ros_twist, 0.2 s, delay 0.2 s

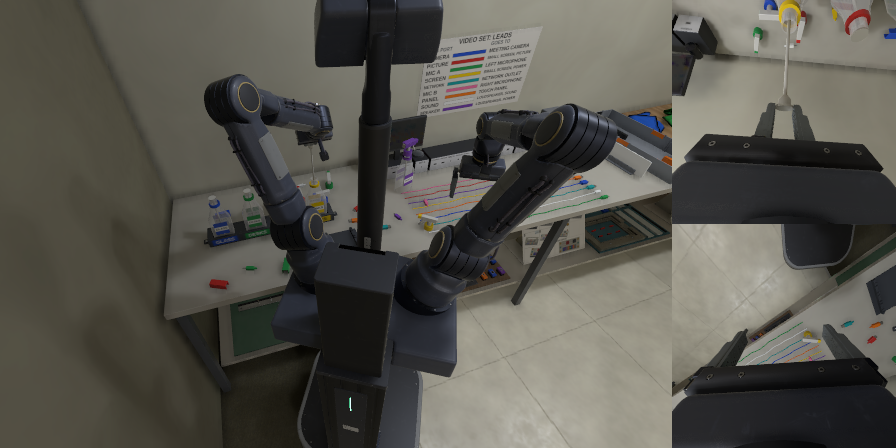R 332 -252 319, 0 0 -100, 0 100 0, 110. L 476 292 356, 62 37 -70, -51 86 1, 24. Base. Camera -536 -69 970, 70 20 -69, 24 -97 -3

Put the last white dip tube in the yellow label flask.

right_twist: {linear: {x: 0.000, y: 0.000, z: 0.000}, angular: {x: 0.00, y: 0.00, z: 0.00}}
right_gripper: {position: 0.110}
left_twist: {linear: {x: -0.004, y: -0.003, z: -0.178}, angular: {x: 0.00, y: 0.00, z: 0.00}}
left_gripper: {position: 0.022}
cmd_vel: {linear: {x: 0.000, y: 0.000}, angular: {z: 0.00}}
